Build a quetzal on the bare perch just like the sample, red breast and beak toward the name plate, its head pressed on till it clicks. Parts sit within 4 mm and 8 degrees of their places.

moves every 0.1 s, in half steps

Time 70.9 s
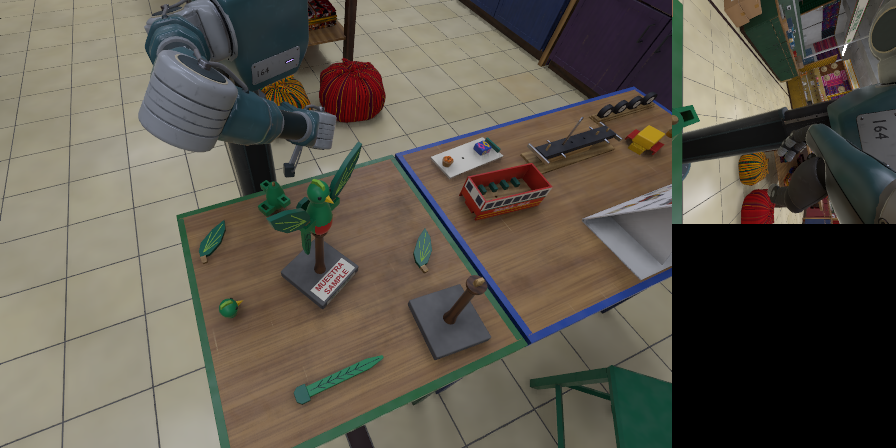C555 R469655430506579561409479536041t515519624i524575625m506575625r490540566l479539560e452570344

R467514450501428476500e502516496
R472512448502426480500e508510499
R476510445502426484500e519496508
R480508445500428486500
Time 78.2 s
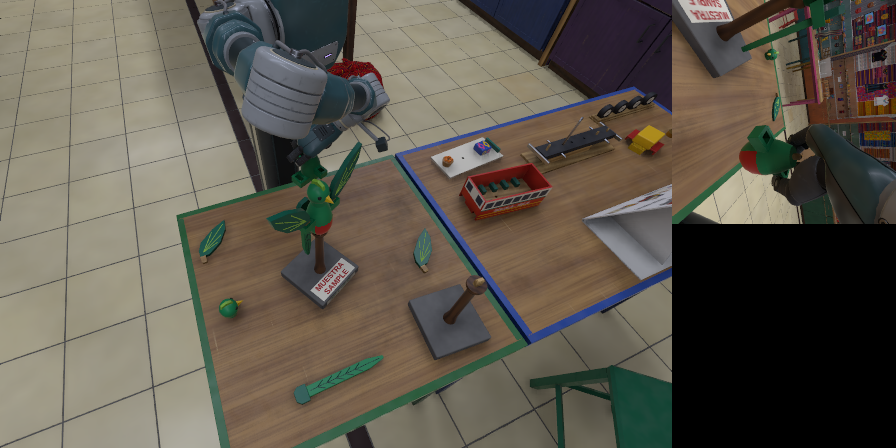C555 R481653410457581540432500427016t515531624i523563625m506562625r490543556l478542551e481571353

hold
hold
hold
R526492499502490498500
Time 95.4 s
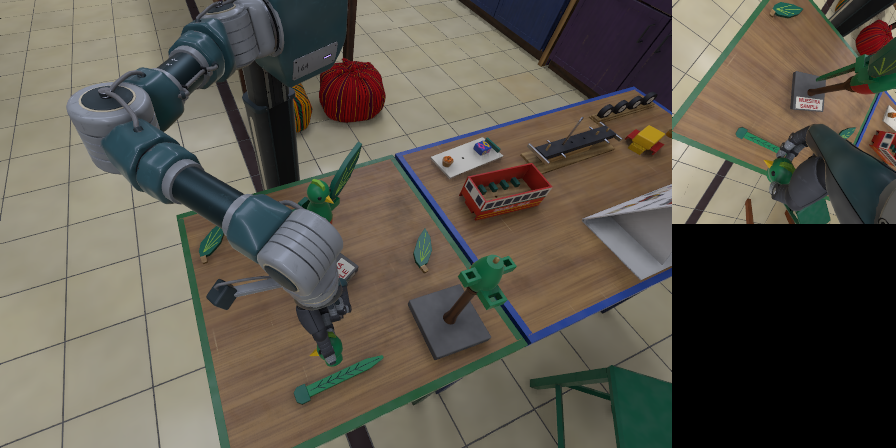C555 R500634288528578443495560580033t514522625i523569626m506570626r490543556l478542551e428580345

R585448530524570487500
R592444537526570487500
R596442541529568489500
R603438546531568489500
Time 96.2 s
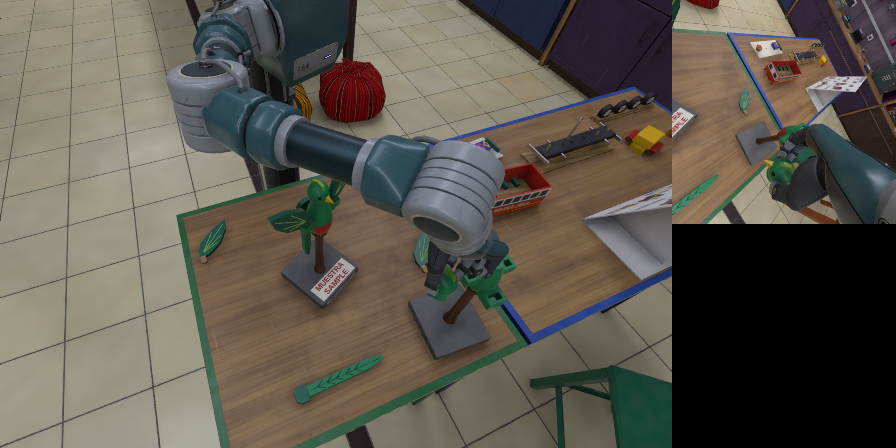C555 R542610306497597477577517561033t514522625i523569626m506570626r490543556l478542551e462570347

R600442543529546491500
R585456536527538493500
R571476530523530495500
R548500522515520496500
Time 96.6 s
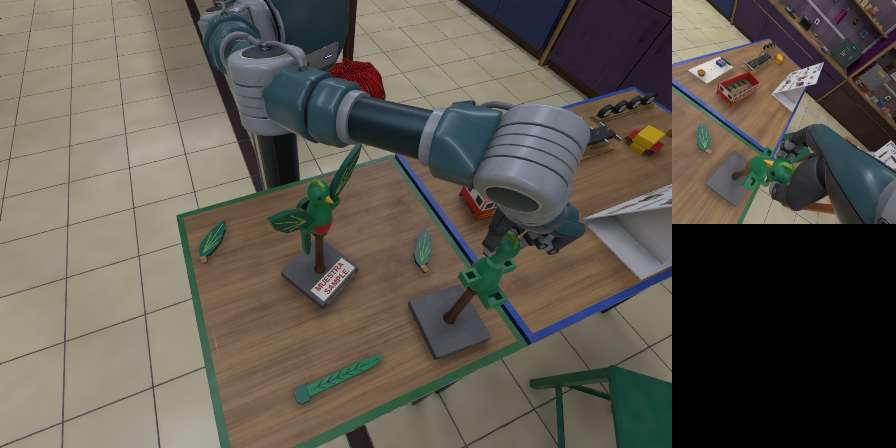C555 R560601314498600499592502539033t514522625i523569626m506570626r490543556l478542551e479569353

R523524513
R504530504
hold
R498504504
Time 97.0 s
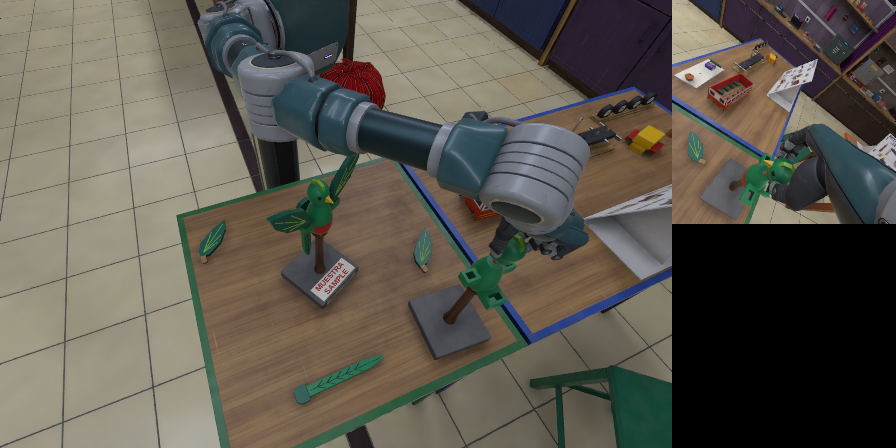C555 R563605315499600502594501535033t514522625i523569626m506570626r490543556l478542551e480571352

hold
hold
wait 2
R497500506500502500500
hold
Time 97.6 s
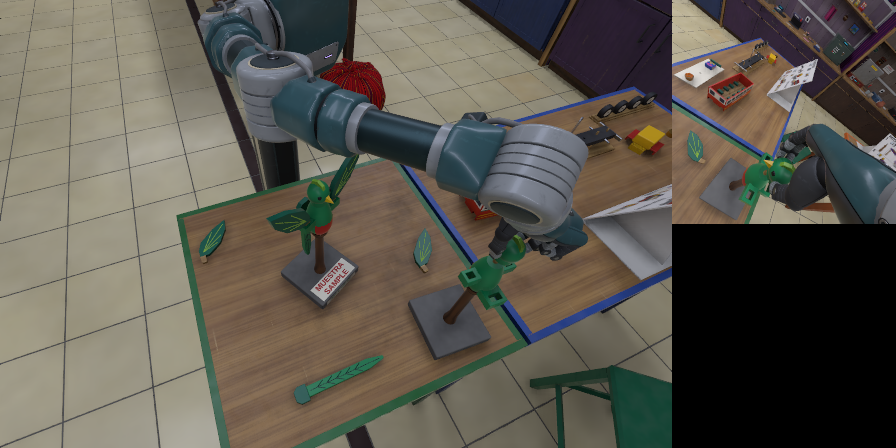C555 R563606315499600502594501535033t514522625i523569626m506570626r490543556l478542551e479571352

R497498506500500500500
hold
hold
hold
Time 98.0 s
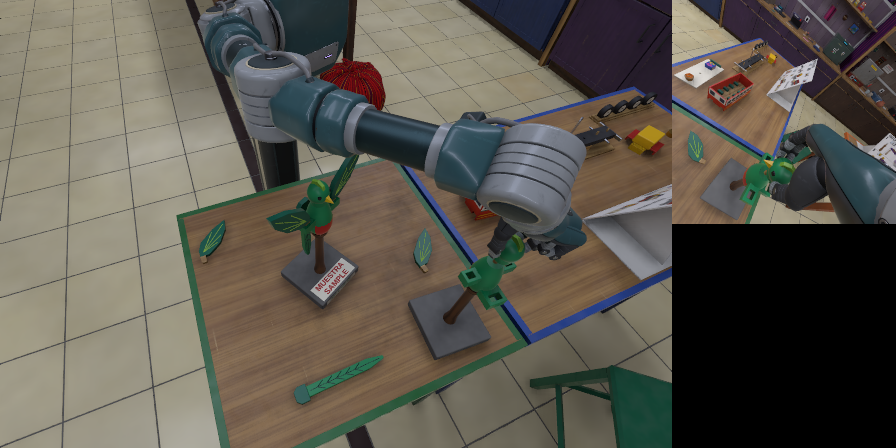C555 R563605315499600502594500535033t514522625i523569626m506570626r490543556l478542551e479571352

R499504508500502498500
R499508510
R499510510502502496500
R499508510502502496500
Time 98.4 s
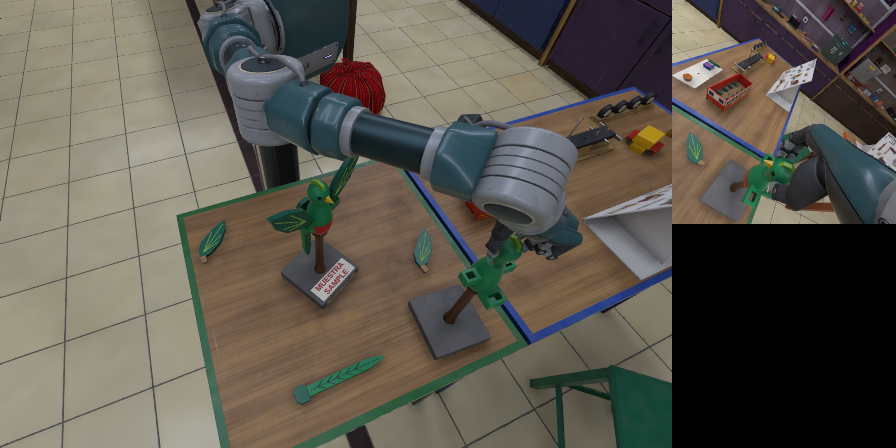C555 R563607316500600503594499534033t514522625i523569626m506570626r490543556l478542551e476572351

R501506510
R499506508500502498500
R499510506
R500510504
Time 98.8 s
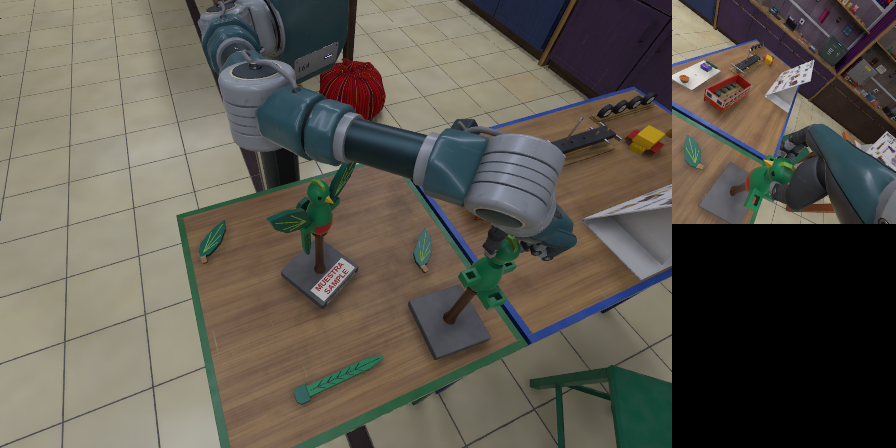C555 R563609317502600504595497532033t514522625i523569626m506570626r490543556l478542551e474573350

R500510504
R500510504
R500510504
R500498504
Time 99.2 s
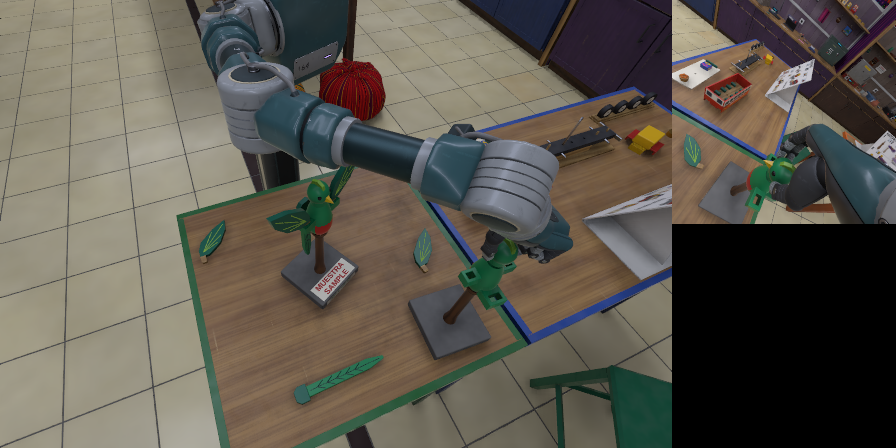C555 R563610317502600504595497532032t514522625i523569626m506570626r490543556l478542551e474574349

hold
hold
hold
hold
hold
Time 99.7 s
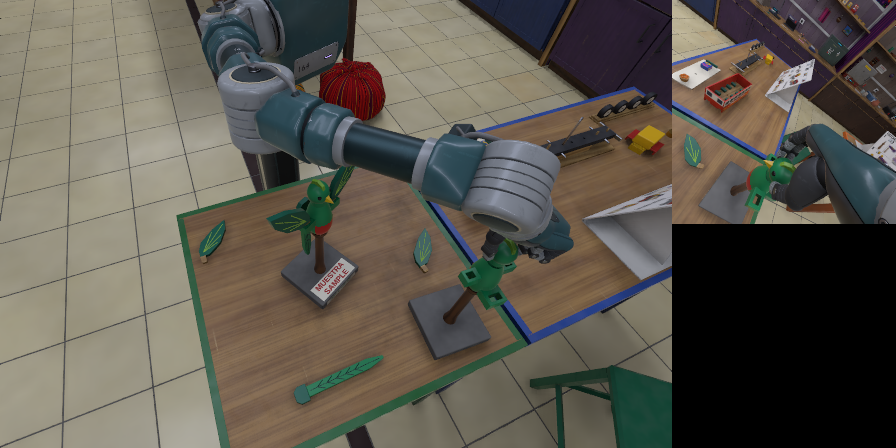C555 R563610317502600504595497532032t514522625i523569626m506570626r490543556l478542551e474574349

Rt501512497i499494498m500494498
Rt500505499i500497499m500497499
Rt500499500i500501500m500501500
hold
Rt500499500i500502500m500502500
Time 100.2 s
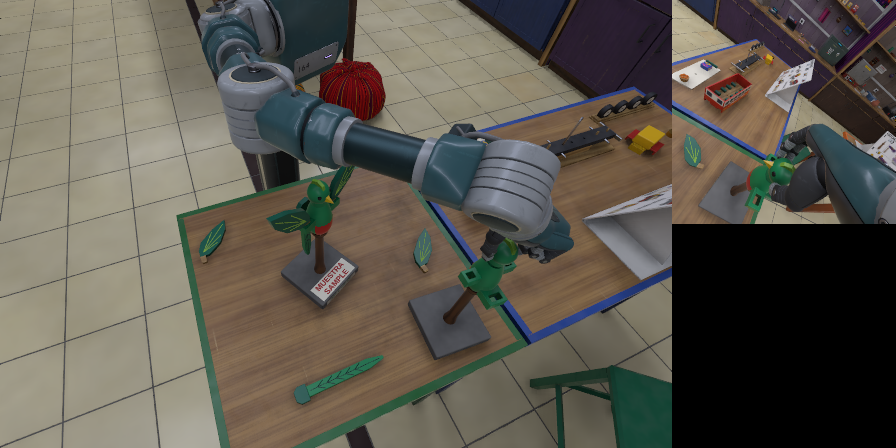C555 R563610317502600504595497532036t514520625i523570626m506572626r490543556l478542551e474574349

Rt500498500i500503500m500502500
Rt500496500i500504500m500504500
Rt501493500i500509500m500507500r500498504l500498504
Rt501495500i500507500r500499503l500499503
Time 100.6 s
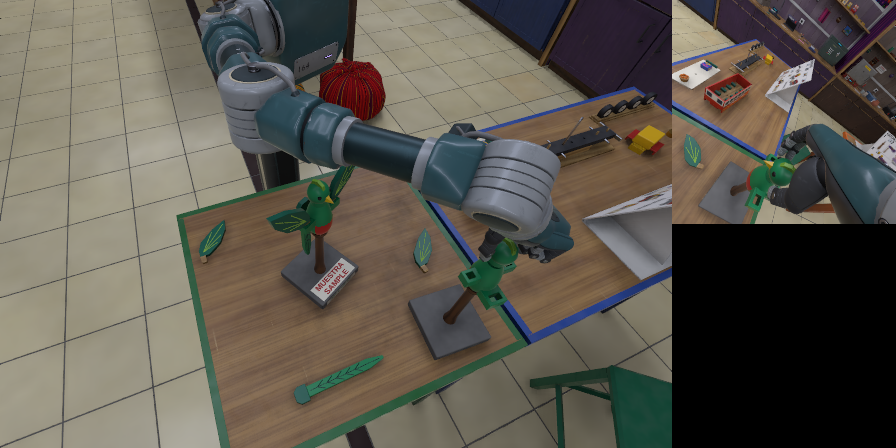C555 R563610317502600504595497532047t515515625i524577626m506578626r490542558l478541553e474573349

Rt501498500r500498507l501498506
Rr500499504l501500503
Rr500500504l500500503
Rr500500502l500500502
R500490504500500502500r500500502
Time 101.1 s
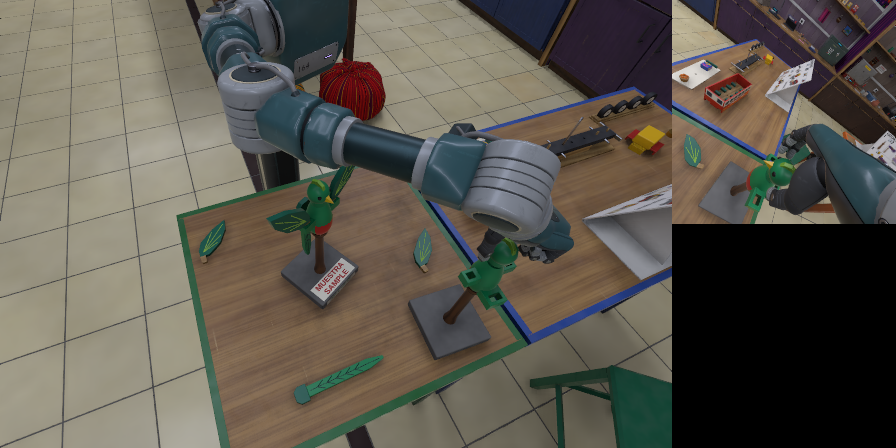C555 R563610317502600504595497532050t515514625i524579626m506580626r490541563l478540557e474574349

R500476504498500502500
R500468504496500502500r500500502l500500501
R500470504496500502500t500501500i500499500m500498500r500499502l501499501
R500476502498498504500t500507500i500493500m500493500
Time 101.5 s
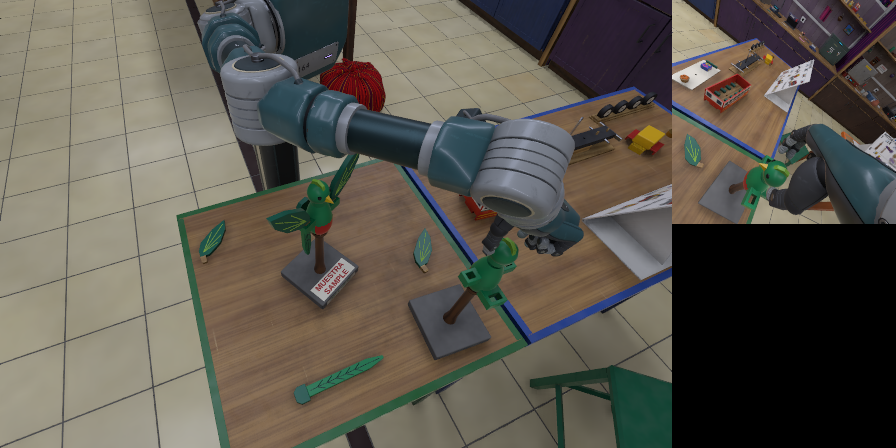C555 R563605317501600502595499533050t515514625i524579626m506579626r490541566l478539559e475571351

R498482502498498504500t500512500i500488500m500487500
R500488504t500512500i500487500m500487500
Rt500511500i500487500m500488500
Rt500506500i500494500m500494500
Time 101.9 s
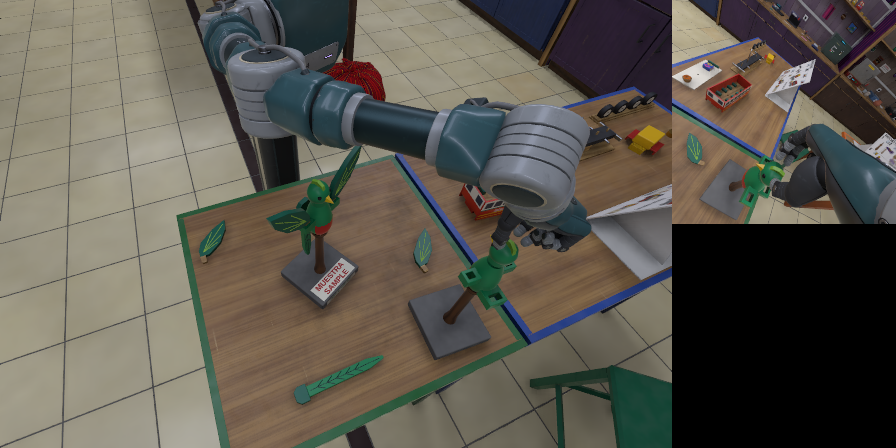C555 R563602317499600501594501533022t515527625i524565626m506565626r490540566l479539559e477569352

Rt500504500i500496500m500496500
Rt500501499i500497499m500498499
R500502504498500500500t500501500i500498500
R500508504t500505499i500497499m500497499r500500499
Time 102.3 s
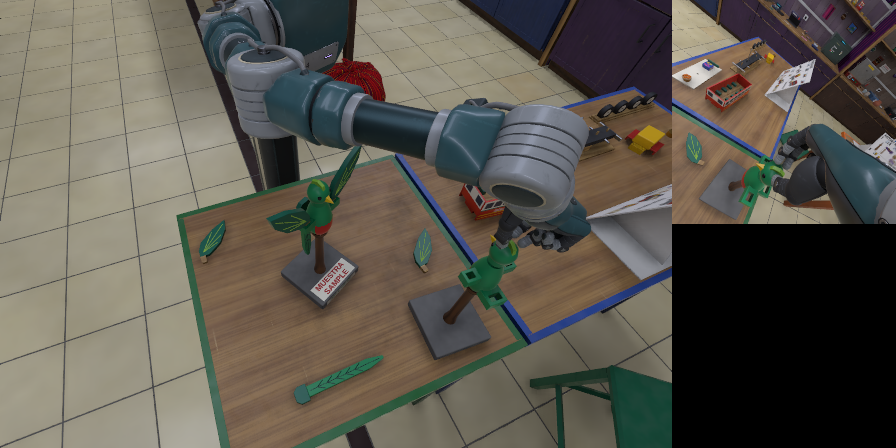C555 R563603317499600500594501533014t515531624i524560626m506560625r490540566l479539559e477569352

R498510504498500498500t501514496i499494498m500494497r500500497l500501498
R498508504t500501500i500501500m500501500r499500500l500500501
R500506504t499497501r500500501l500500501
R500510504t499495502m500503502
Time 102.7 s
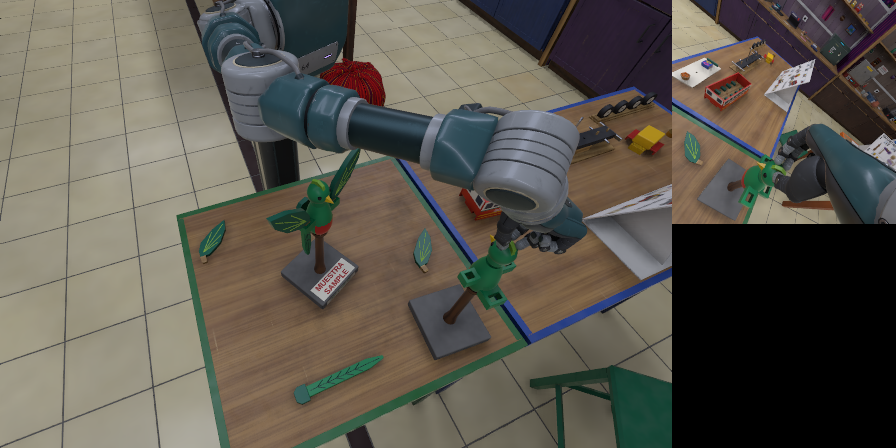C555 R563604317500600500594500533010t515534624i524560625m506559624r490540566l479539560e475570351

R500512504
R498512502t500499500m501503502
R498514502
R498516504
